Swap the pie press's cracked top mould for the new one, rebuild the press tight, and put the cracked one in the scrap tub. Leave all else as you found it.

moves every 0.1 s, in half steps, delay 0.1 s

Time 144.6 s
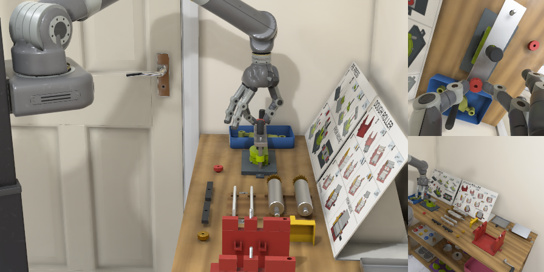C519 R544654756500600500401500487021t500476675i530595676m500521677r470594676e458541736

R500502500500526500500
R501502498500504500500
hold
Rt500509497m500487496
R501500498498498499500t500504499m500494499
R501500498498496499500t500499500m500501500
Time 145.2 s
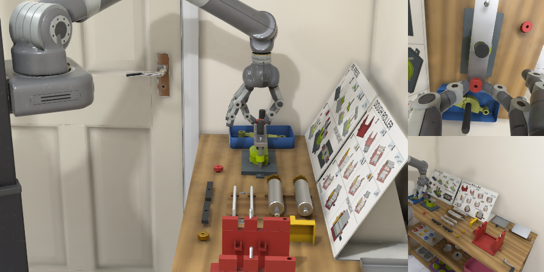C519 R544654756500600500400500498022t500476675i530595676m500521678r470594676e458542737

R501502498500492500500t500498500m500502500
R501500498500486500500t500497500m500503500
R500498500500454500500t500497500
R500494500500414500500
R498494499500394500500t500499500
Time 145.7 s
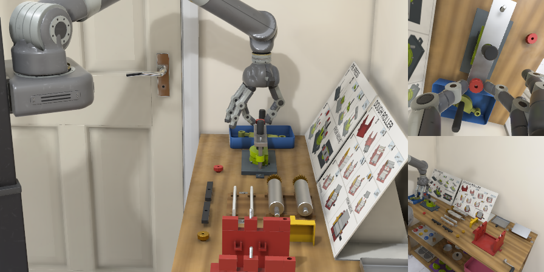C519 R544654756500600500408500461029t500472676i530595676m500525678r470594676e459539734

R500492500500392500500t500499500i500514493m500501500r500514493
R500494500499392502500i500517491m500502500r500517491
R500496500499390502500t500499500i500517490r500517490
R500500500502390501500i500514490r500516489
R500500500502388501500i500513490r500514490
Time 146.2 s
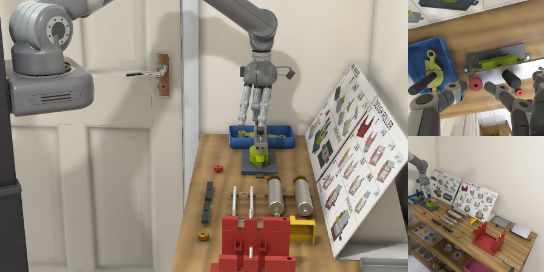C519 R544653756500600500489500401032t500471676i530613666m500526678r470614666e465532727

R500500500500386500500i500511491r500510492
R500498500500386500500
R498500499499386502500r500503497
R501498498499386502500
R500498500502388501500r500504496
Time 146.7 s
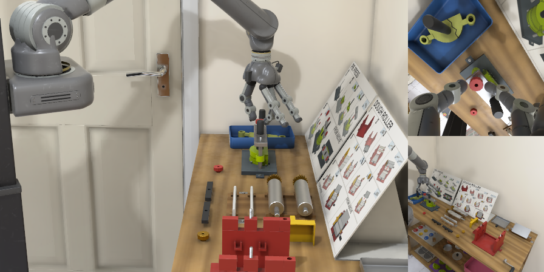C519 R544653756500600499584500446032t500471676i530624657m500527678r470622660e471529718

R500500500502390501500
R500500500500392500500r500504496
R502500501500392500500
R501500498499392502500
R499500497499392502500
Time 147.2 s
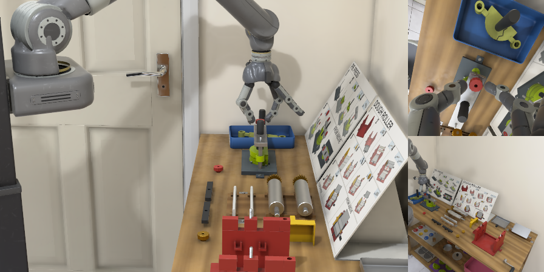C519 R544653756500600500588500548032t500471676i530624657m500527678r470622660e477528710

R500500500500392500500
R500500500500392500500
R500500500500394500500
R500500500500394500500
R498500499499396502500
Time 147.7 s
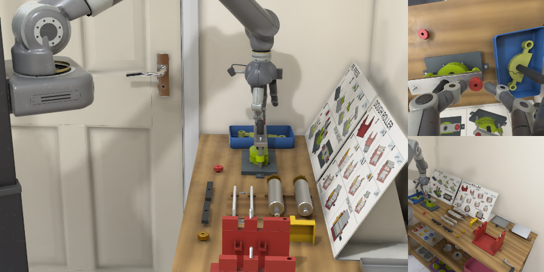C519 R544653756500600500503500600032t500471676i530624657m500527678r470622660e482528703

R498500499499396502500
R500500500500396500500
R501500498500398500500
R501500498500398500500
R500502500500398500500
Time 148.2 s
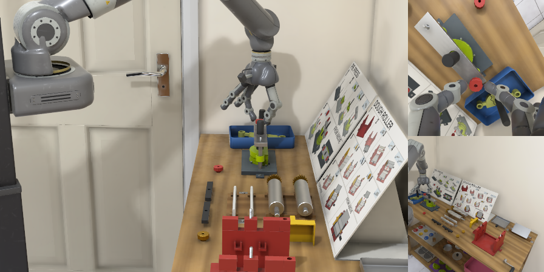C519 R544653755500600500417500556032t500471676i530624657m500527678r470622660e486530696

R500504500500396500500e525522464
R499506502499394502500e536540444
R501506498501394503500e541552436
R503506499502408501500e534552442
R502502501501448498500
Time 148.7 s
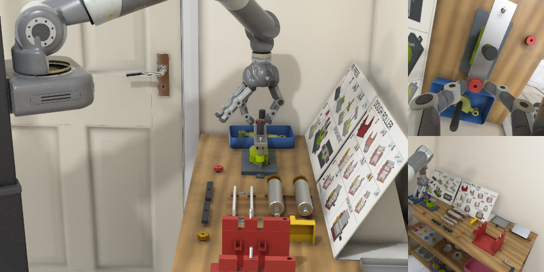C519 R544654755500600500408500461032t500471676i530624657m500527678r470622660e494541683

hold
hold
hold
R501500498500504500500t500505500m500495500r500503497
hold
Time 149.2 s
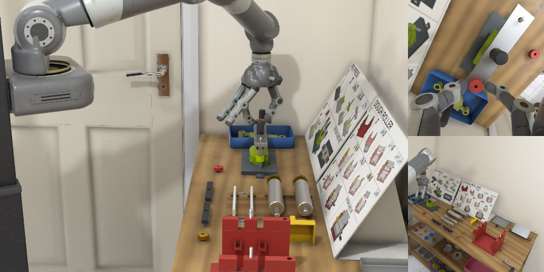C519 R544654755500600500410500456031t500472676i530624657m500526678r470622660e494541682

R500500500500504500500
R500500500500506500500t500501500m500499500
R500500500500508500500t500504499i500498502m500493498r500502498
R500500500500516500500t500508497i500493506m500487495r500498501
R498500499500550500500t500511496i500493506m500483494r500495504e488480523
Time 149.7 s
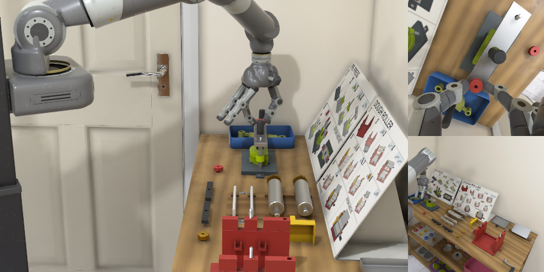C519 R544654756500600500407500464023t500475676i530622659m500522678r470619662e494541682

R498500499500588500500i500492506r500493505e470454553
R498500499500604500500t500511496i500492506m500484494r500495504e460450569
R500498500500606500500i500492506r500497502e461462565
R500498500500604500500i500492505
R500498500500604500500i500492505r500500499
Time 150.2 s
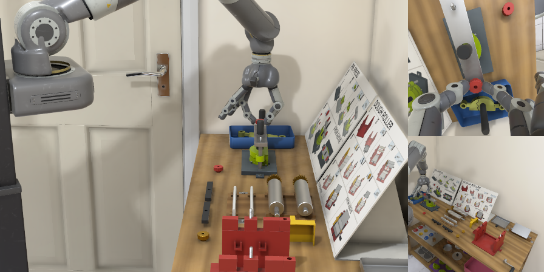C519 R544654756500600500416500554022t500476675i530610668m500521677r470607671e486531697

R500498500500604500500i500492505r500501499
R500498500500602500500i500492505
R500498500500602500500i500492504
R498498499500606500500
R498498499498608499500
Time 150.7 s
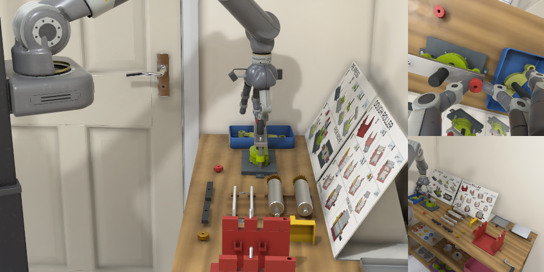C519 R544654756500600500501500600022t500476675i530598675m500521677r470603673e482529703

R498498499498608499500i500496501
R498498499500608500500
R498498499500608500500
R498498499500608500500
R498500499500608500500
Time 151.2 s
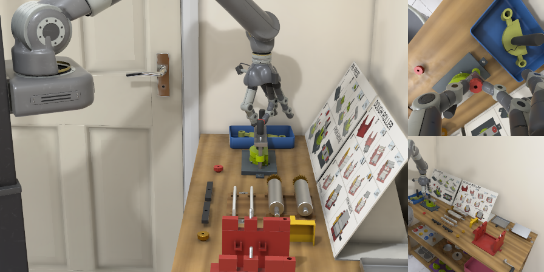C519 R544655756500600500588500548022t500476675i530594676m500521677r470603673e477529711

R498498499500608500500
R498498499500610500500
R498500499500612500500
R498498499500614500500
R498498499500614500500
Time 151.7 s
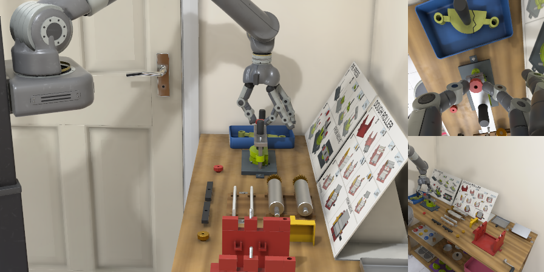C519 R544655755500600500584500445022t500476675i530594676m500521677r470603673e471530719

R497498501500612500500
R499498502498612499500
R500498500498614499500
R500498500500614500500
R500498500501614498500
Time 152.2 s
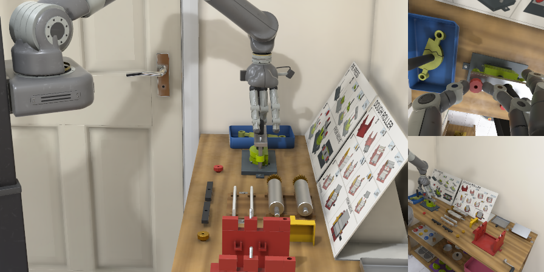C519 R544655756499600500489500401022t500476675i530594676m500521677r470603673e465534727

R500498500501614498500
R500498500500610500500
R500498500500608500500
R500498500498608499500
R500498500498608499500
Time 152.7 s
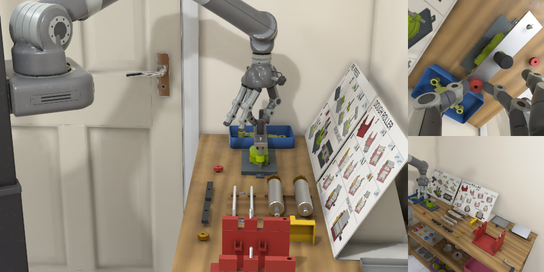C519 R544655756500600500407500462022t500476675i530594676m500521677r470603673e459540735

R500498500500576500500
R500498500500530500500
hold
hold
hold
R500498500500496500500t500510497m500485495
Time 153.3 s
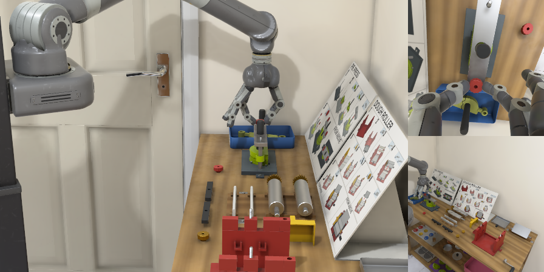C519 R544655756500600500400500496022t500476675i530594676m500521677r470603673e457543737

R500498500500494500500t500504499m500493498r500502499
R500498500500492500500t500499500m500501500r500501500
R500498500500482500500t500498500m500502500
R500496500500446500500t500497500m500503500
R499494497500410500500r500499501
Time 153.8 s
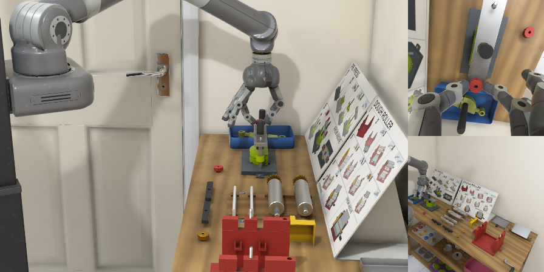C519 R544654756500600500402500482026t500474675i530594676m500523678r470603673e458541736

R499494497500394500500i500504498m500502500r500502499
R501494498500392500500i500510495r500507496
R500496500502390501500t500499500i500516492r500508494
R500498500502388501500i500521488m500501500r500514490
R500500500500386500500t500499500i500515490m500501500r500510492
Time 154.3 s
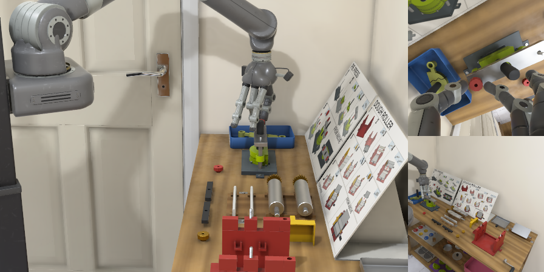C519 R544653755500600500465500406030t500472676i530606670m500526678r470608670e464533728

R500498500500386500500t500499500i500513490m500501500r500509493
R500498500499388502500i500508493r500511490
R500500500500388500500i500506495r500512490
R498500499500386500500
R498498499499388502500i500502499r500507494
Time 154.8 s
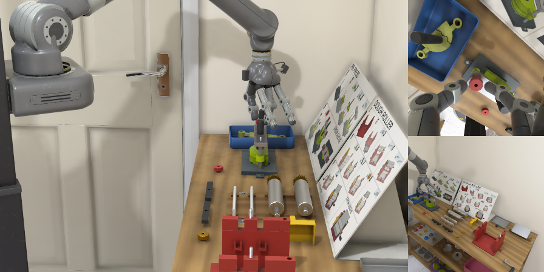C519 R544653756501600500568499427032t500471676i530623658m500527678r470620661e470529720

R500498500499388502500
R501502498502388501500
R501502498502388501500
R501498498500390500500
R500498500500392500500
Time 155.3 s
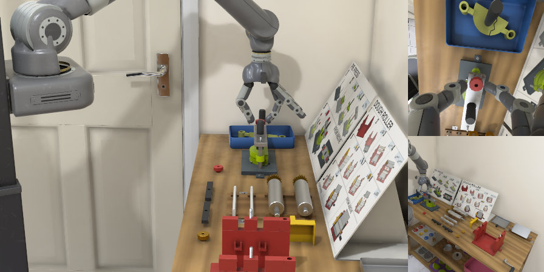C519 R544653755500600500596500527032t500471676i530625657m500527678r470625657e476528711

R500500500499394502500
R500500500499394502500
R500500500500392500500
R500500500500392500500
R500500500500394500500
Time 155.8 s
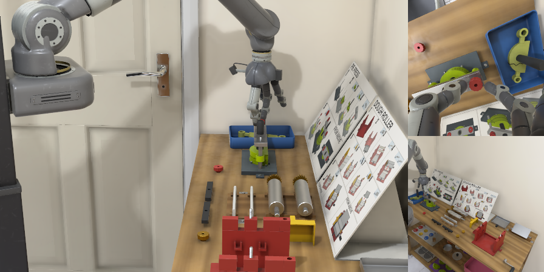C519 R544653756500600500525500597032t500471676i530625657m500527678r470625657e481528704

R501500498500394500500
R498500499500396500500
R498500499500398500500
R500502500500398500500
R502502501500398500500
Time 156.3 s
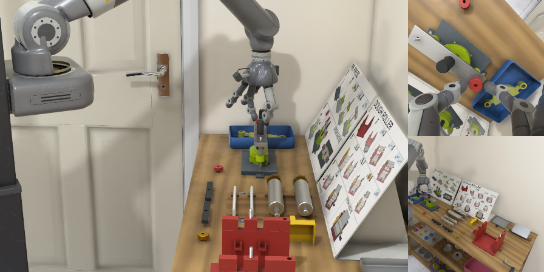C519 R544653755500600500430500572032t500471676i530625657m500527678r470625657e485530697

R502502501500398500500
R498506499499396502500e520520471
R498508499499394502500e534536450
R501506498500394500500e541550436
R503502499500428500500e527540452
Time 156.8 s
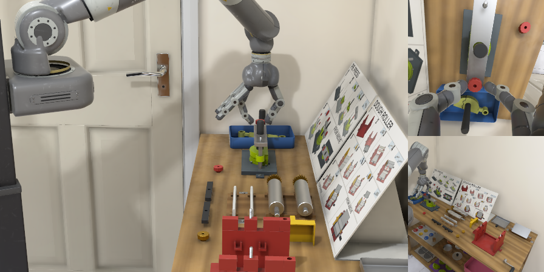C519 R544654756500600499402500478032t500471676i530625657m500527678r470625657e492538686

R502500501500472500500
hold
hold
R501500498502504501500t500502500m500498500
R500500500502506501500t500504500m500496500
